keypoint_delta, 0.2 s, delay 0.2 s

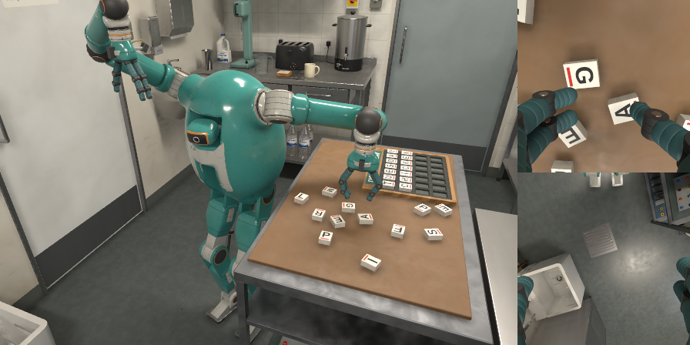R -393 292 1091, 0 100 0, 78 0 -62, 126, tips 0 -75 146, 12 74 147, -12 74 147. L 292 593 962, -1 100 0, 93 1 -37, 47, tips 0 33 145, 12 -32 147, -12 -32 146. Base. Camera 679, -1 47 88, 100 2 0

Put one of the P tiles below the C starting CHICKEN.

R500500500 L421503416503500496495500500t500500500i500501500m500501500
